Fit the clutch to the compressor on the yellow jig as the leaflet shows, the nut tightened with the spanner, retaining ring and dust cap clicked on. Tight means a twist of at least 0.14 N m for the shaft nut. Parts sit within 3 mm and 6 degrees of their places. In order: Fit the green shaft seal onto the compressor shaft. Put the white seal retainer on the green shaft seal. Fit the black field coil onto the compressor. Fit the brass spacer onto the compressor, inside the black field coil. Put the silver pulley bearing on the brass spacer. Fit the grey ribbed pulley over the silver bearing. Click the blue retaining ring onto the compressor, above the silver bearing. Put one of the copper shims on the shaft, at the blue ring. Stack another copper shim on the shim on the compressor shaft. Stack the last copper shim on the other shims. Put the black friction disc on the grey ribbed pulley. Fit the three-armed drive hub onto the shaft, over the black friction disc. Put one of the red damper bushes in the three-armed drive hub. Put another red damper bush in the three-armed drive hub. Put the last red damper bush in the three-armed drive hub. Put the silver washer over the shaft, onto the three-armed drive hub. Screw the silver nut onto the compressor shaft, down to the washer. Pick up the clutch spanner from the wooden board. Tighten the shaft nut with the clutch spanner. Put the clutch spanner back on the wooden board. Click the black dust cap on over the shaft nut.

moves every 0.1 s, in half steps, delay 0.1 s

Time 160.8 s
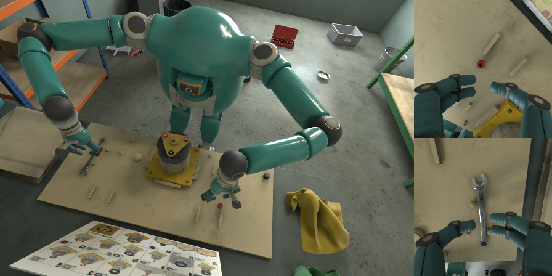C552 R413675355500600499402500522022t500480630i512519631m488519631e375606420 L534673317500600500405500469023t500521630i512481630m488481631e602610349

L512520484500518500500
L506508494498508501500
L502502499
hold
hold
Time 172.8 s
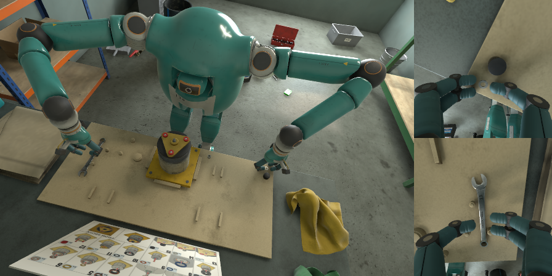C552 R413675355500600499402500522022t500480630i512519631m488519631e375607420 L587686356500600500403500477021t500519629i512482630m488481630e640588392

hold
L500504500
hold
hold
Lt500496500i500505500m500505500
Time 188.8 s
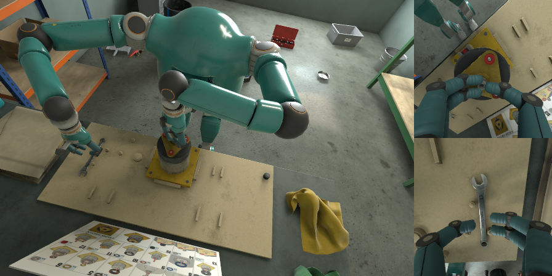C552 R413675355500600500402500522022t500480630i512519631m488519631e375607420 L492643355500600500559500419002t500511629i512492631m488492631e566592341

hold
hold
hold
L500496500
L500494500
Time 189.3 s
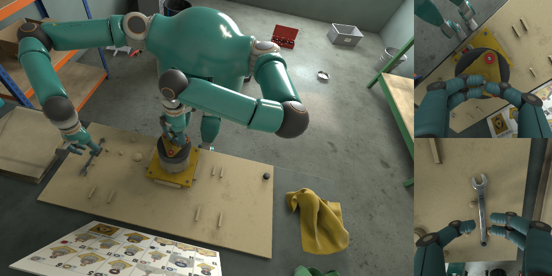C552 R413675355500600500402500522022t500480630i512519631m488519631e375607420 L492643355500600500559500419002t500511629i512492631m488492631e566592341

hold
L500498500
hold
hold
hold
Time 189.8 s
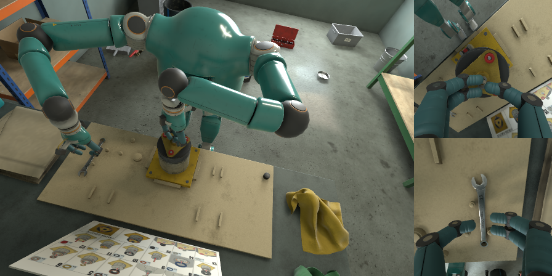C552 R413675355500600500402500522022t500480630i512519631m488519631e375607420 L492642355500600500559500419002t500511629i512492631m488492631e566591341

L498502499
hold
L498506499
L498510499
L500500500t500496498i500505496
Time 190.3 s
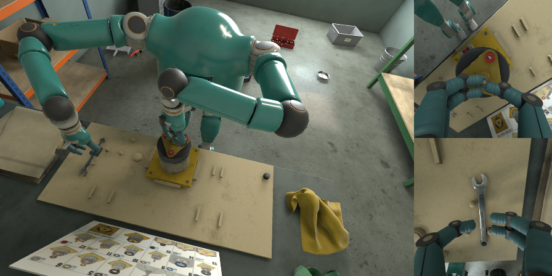C552 R413675355500600499402500522022t500480630i512519631m488519631e375607420 L492642355500600500559500419002t500511629i512493630m488492631e565592341

L499498498
hold
hold
hold
hold
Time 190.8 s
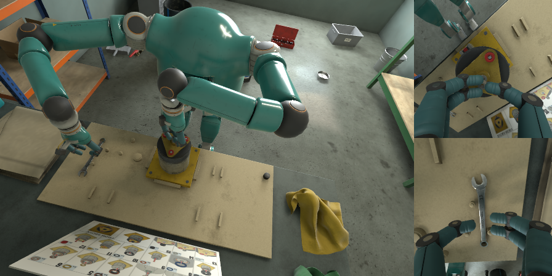C552 R413675355500600500402500522022t500480630i512519631m488519631e375607420 L492642355500600500559500419002t500511629i512493630m488492631e565592341

hold
L500498500
L500496500
L500496500
hold
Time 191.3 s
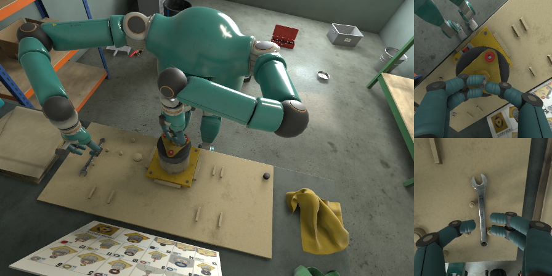C552 R413675355500600500402500522022t500480630i512519631m488519631e375607420 L492641355500600500559500419002t500511629i512493630m488492631e565591341

hold
hold
L498500501
hold
L498504501
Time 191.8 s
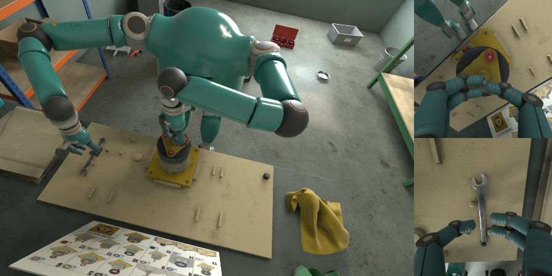C552 R413675355500600500402500522022t500480630i512519631m488519631e375607420 L492641355500600500559500419002t500511629i512493630m488492631e565591341

L500508500
L500510500
L500512500
L500500500
hold
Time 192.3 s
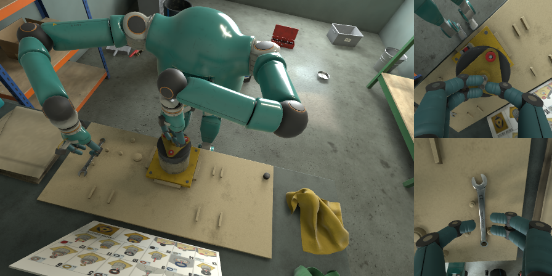C552 R413675355500600500402500522022t500480630i512519631m488519631e375607420 L492642355500600500559500419002t500512629i512492630m488493631e565592341

hold
hold
hold
Li500505498m500505497
L500500500
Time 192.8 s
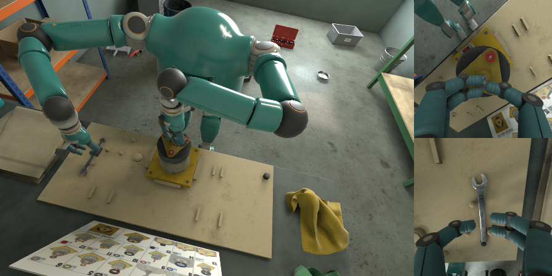C552 R413675355500600500402500522022t500480630i512519631m488519631e375607420 L492642355500600500559500419002t500512629i512492630m488492631e565592341

L502496499
hold
L500496500
hold
hold
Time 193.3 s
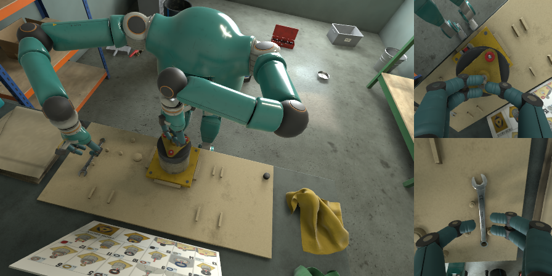C552 R413675355500600500402500522022t500480630i512519631m488519631e375607420 L492641355500600500559500419002t500512629i512493630m488493631e565591341

hold
hold
L502500501
L502502501
L502506501
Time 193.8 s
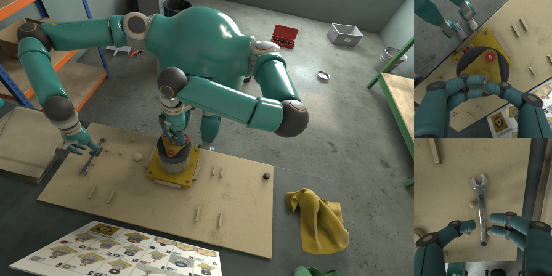C552 R413675355500600500402500522022t500480630i512519631m488519631e375607420 L492641355500600500559500419002t500512629i512493630m488493631e565591341

L501510502
L500510500
L500510500
L498510501
L500500500
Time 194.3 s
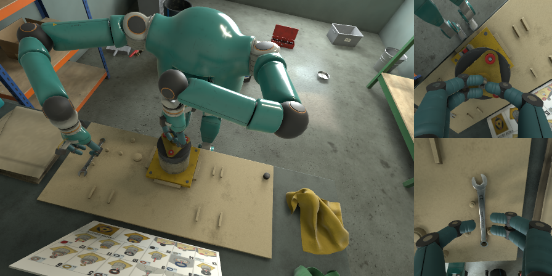C552 R413675355500600499402500522022t500480630i512519631m488519631e375607420 L492643356500600500559500419002t500512629i512493630m488493630e565592341

hold
hold
hold
hold
hold
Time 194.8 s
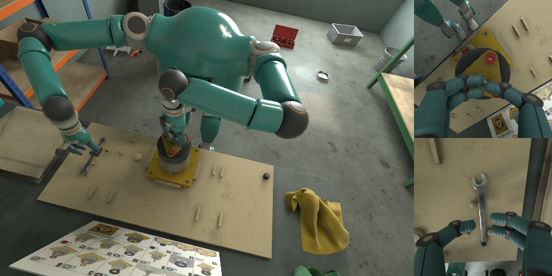C552 R413675355500600500402500522022t500480630i512519631m488519631e375607420 L492643356500600500559500419002t500512629i512493630m488493631e566592341

L498502499500516500500
L498502499500536500500
L498502499500566500500
L498502499500594500500
L498502499500606500500
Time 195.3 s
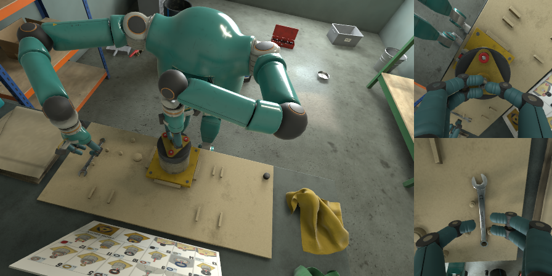C552 R413675355500600499402500522022t500480630i512519631m488519631e375607420 L492643356500600500517500401002t500512629i512493630m488493630e565594341

L498502499501610502500
L496502499501610502500
L496502499500610500500
L496502499500610500500
L496502499500610500500
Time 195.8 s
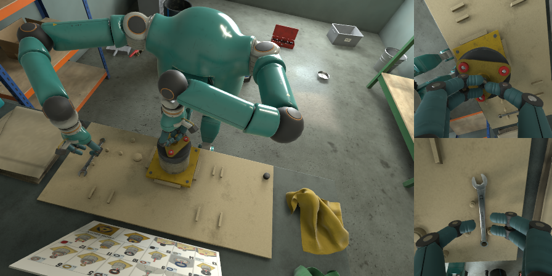C552 R413675355500600500402500522022t500480630i512519631m488519631e375607420 L492643356500600500426500433002t500512629i512492630m488493631e564597341

L496502499501610502500
L496502501501610502500
L496502501499610502500e500498500
L496502501498610501500e502480501
L498502501500608500500
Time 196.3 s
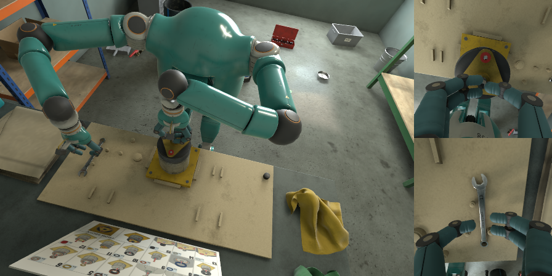C552 R413675355500600500402500522022t500480630i512519631m488519631e375607420 L492643356500600500404500526002t500511629i512492631m488492631e564597341

L498502501500610500500
L498502501501610502500
L498502501500610500500e502504499
L498502501500610500500
L498502501500612500500
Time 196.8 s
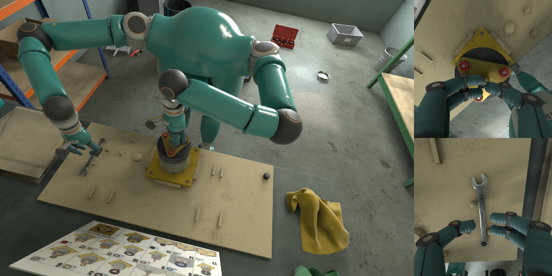C552 R413675355500600499402500522022t500480630i512519631m488519631e375606420 L492643356500600499471500596002t500511629i512492630m488493631e564598341

L498502501502610499500e504484501
L498502501502608499500
L498502501500610500500
L498502501501610502500
L498502501501612502500
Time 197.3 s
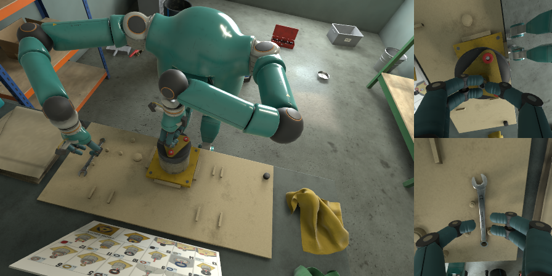C552 R413675355500600500402500522022t500480630i512519631m488519631e375607420 L492643356500600500565500576002t500512629i512492630m488493631e565598341

L498502499500610500500
L498502499500610500500
L499502498500602500500
L500502500500566500500
hold
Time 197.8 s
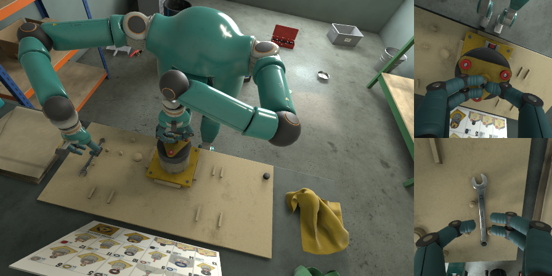C552 R413675355500600500402500522022t500480630i512519631m488519631e375606420 L492643356499600500600501498002t500512629i512493630m488493630e565601340

hold
hold
Lt500497499i500502499m500502499
L500500500t500501500i500501500m500501500
L500502500t500502500i500498500m500498500
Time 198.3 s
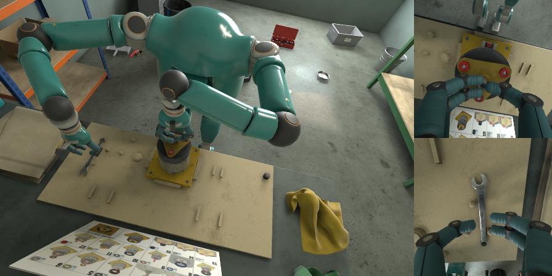C552 R413675355500600500402500522022t500480630i512519631m488519631e375606420 L492643356499600500600501496003t500512630i512492631m488493631e565601340

L500504500499492498500t500503500i500497500m500497500
L498504501499456498500t500504500i500495500m500495500e500490500
L498500501500416500500t500504500i500493500m500493500
L500498500500394500500i500495500
L501500502500392500500t500500499
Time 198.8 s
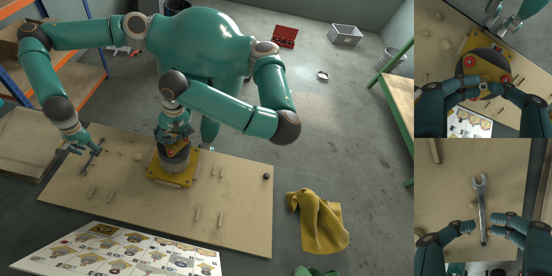C552 R413675355500600500402500522022t500480630i512519631m488519631e375607420 L492644356500600500589500546014t500517630i512486630m488486630e564599340

L498500501500390500500t500499500
L498500501500390500500
L500500500500390500500
L500500500500392500500e502484501
L498500501500392500500
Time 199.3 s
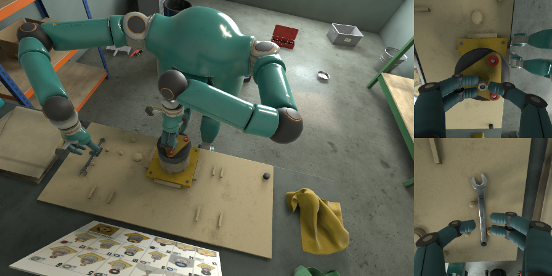C552 R413675355500600500402500522022t500480630i512519631m488519631e375607420 L492644356500600500508500600015t500517630i512485631m488485631e565596341

L498500501500392500500
L500500500500390500500
L499500498500390500500
L498500499500390500500
L498500501500390500500
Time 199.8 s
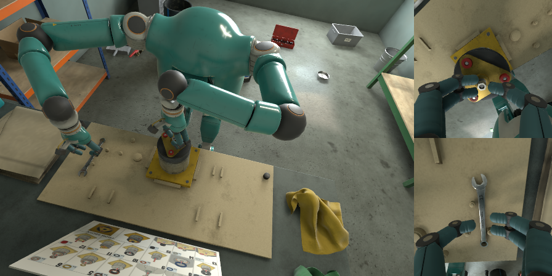C552 R413675355500600500402500522022t500480630i512519631m488519631e375607420 L491644356500600500420500560015t500517630i512485631m488485631e565594341

L500500500500392500500e499484502
L499500498500392500500
L501500498500392500500
L501500498500392500500
L500500500500392500500
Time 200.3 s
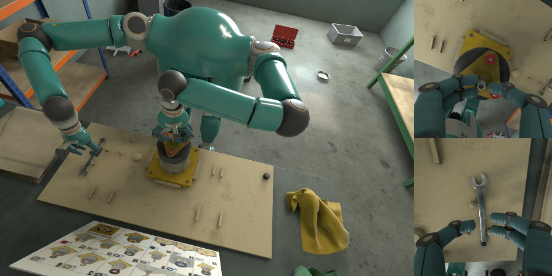C552 R413675355500600500402500522022t500480630i512519631m488519631e375607420 L492644356499600500407499464015t500517630i512485631m488485631e566590341

L500500500501392498500e499478504
L502500499501392498500
L501500498500390500500
L502502499500390500500
L500500500500392500500t500495500i500504500m500504500
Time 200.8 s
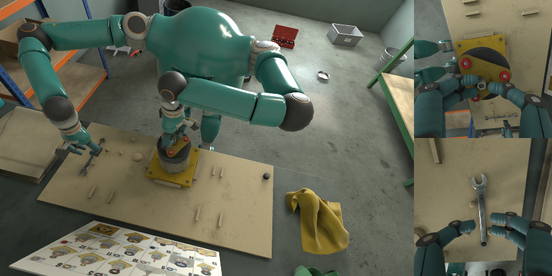C552 R413675355500600500402500522022t500480630i512519631m488519631e375607420 L492644355500600500480500402015t500517630i512485631m488485631e566586342

L501498502500390500500i500505500m500505500
L502500501499398498500t500495500i500505500m500505500
L502502499500436500500t500501500i500505500m500505500
L500502500500484500500i500505500m500505500
L500502500500540500500i500499500m500505500
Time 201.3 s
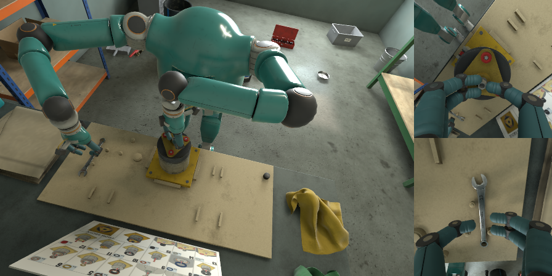C552 R413675355500600500402500522022t500480630i512519631m488519631e375607420 L492644355500600500545500411006t500514630i512491631m488492631e566583343

L498502499500584500500t500498499i500501499m500500499
L498502499500606500500t500496498i500502498m500500499e497512497
L498502501500610500500t500495497i500505498m500500499
L498500501500608500500t500495497i500506497m500501499
L498500501501608502500m500502499
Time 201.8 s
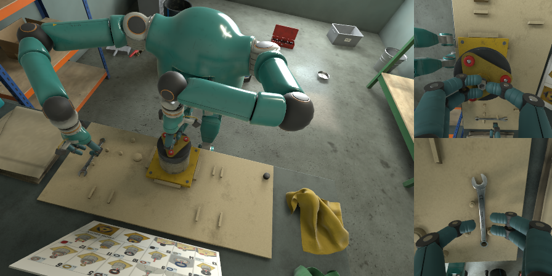C552 R413675355500600500402500522022t500480630i512519631m488519631e375607420 L492644356500600500459500409004t500513629i512490631m488493630e566587342

L498500501501610502500t500495498i500506497m500503499
L498500501500610500500
L498500501500610500500i500507497
L498500501501610502500e498510499
L498500501501610502500
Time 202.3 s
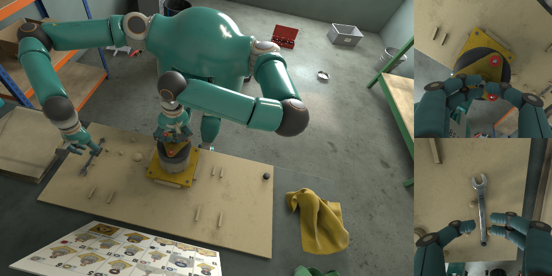C552 R413675355500600499402500522022t500480630i512519631m488519631e375607420 L492644356500600500401500487003t500512629i512490631m488493630e565591341

L498500501501608502500
L500500500500608500500
L500502500500610500500
L498502501501610502500
L498500501501608502500e500506500
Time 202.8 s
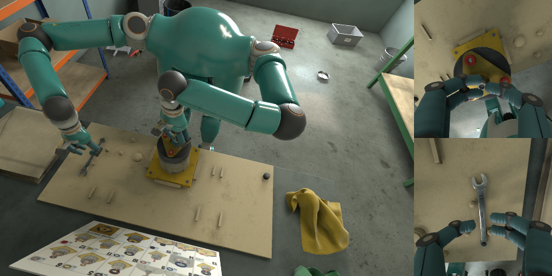C552 R413675355500600499402500522022t500480630i512519631m488519631e375607420 L492644356500600500436500577003t500512629i512490631m488494630e565595341

L499500498501608502500
L498500499500608500500
L498502499500610500500
L498502499500610500500
L498500501501608502500
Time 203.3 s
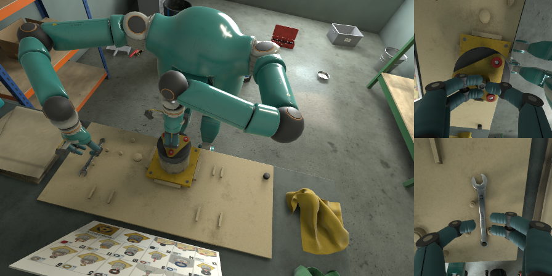C552 R413675355500600500402500522022t500480630i512519631m488519631e375606420 L492644356500600500531500595003t500512629i512491631m488494630e565597341

L498500501502608501500
L498500501502610499500
L498500499500610500500
L498500499500610500500e498502499
L498500501500600500500
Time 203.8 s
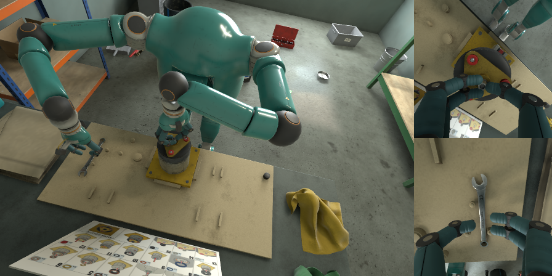C552 R413675355500600500402500522022t500480630i512519631m488519631e375607420 L492644356500600500597500525003t500512629i512491631m488494630e565600340

L498500501500564500500
L498500501500524500500
hold
hold
L498498501t500496499i500505497m500501500
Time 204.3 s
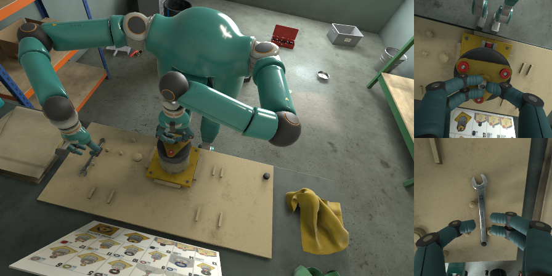C552 R413675355500600499402500522022t500480630i512519631m488519631e375607420 L492644356500600500600500496003t500512629i512491631m488494630e565600340

L498494501t500499500i500502499
L498496501t500501500i500499500m500499500
L498500501500492500500t500502499i500497500m500498499
L501502502500456500500t500503499i500496500m500496500
L501502502500416500500t500504499i500495500m500495500
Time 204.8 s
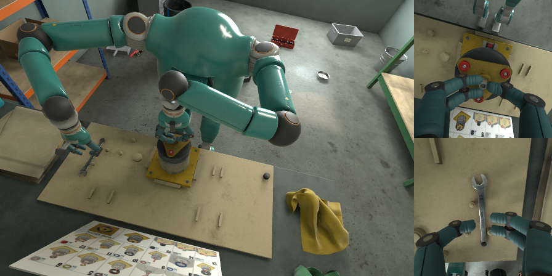C552 R413675355500600500402500522022t500480630i512519631m488519631e375607420 L492644356500600500600500510007t500515630i512489631m488492630e565600340

L501500502499396498500m500495500
L498500501499392498500t500500499m500497500
L498500501500390500500t500499500i500498500m500496500
L498500501500390500500
L500500500500392500500e502484501
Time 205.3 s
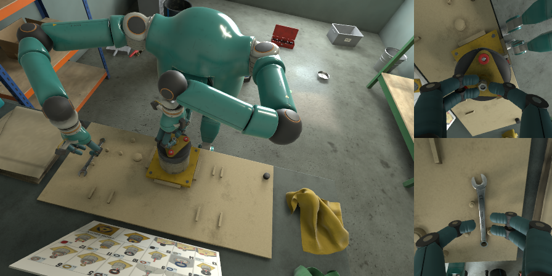C552 R413675355500600500402500522022t500480630i512519631m488519631e375607420 L492644356500600500546500589014t500517629i512485631m488486630e564598340

L500500500500392500500t500499500
L500498500500390500500
L500500500500390500500
L498500501500392500500
L498500501500392500500
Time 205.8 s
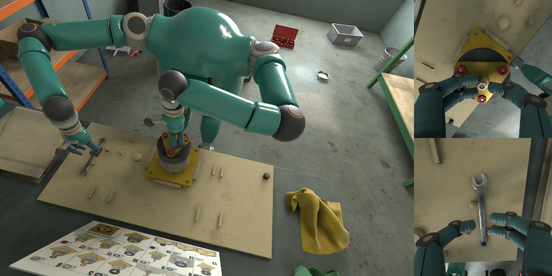C552 R413675355500600500402500522022t500480630i512519631m488519631e375607420 L492644356500600500450500587014t500516629i512485631m488485630e565595341

L498500499499392498500
L499500498499390498500e503480503
L499500498500390500500
L500500500500392500500
L500502500500390500500
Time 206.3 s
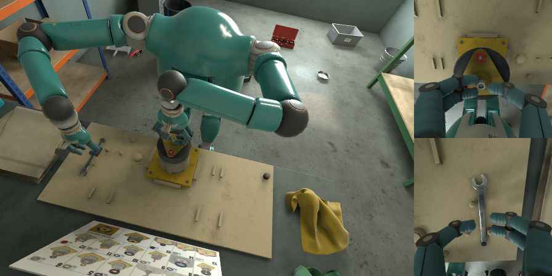C552 R413675355500600500402500522022t500480630i512519631m488519631e375606420 L492644356500600500400500504014t500516629i512485631m488485630e565591341

L499498498500390500500
L501500498500392500500
L501500498499392498500
L502500499499392498500
L500500500500392500500e501480504
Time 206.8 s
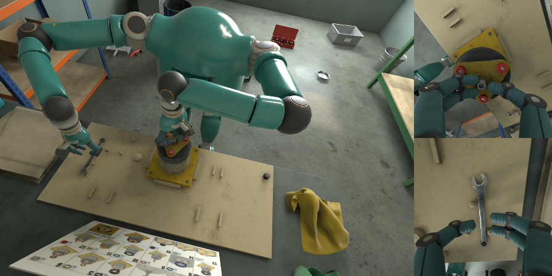C552 R413675355500600500402500522022t500480630i512519631m488519631e375606420 L492644355500600500443500418014t500516629i512485631m488485630e565588342

L500500500500390500500
L502498499500390500500t500496500i500505499m500503500
L502498499500390500500t500495500i500506499m500504500
L502500501500400500500m500504500
L501502502500436500500t500501500i500505500m500504500
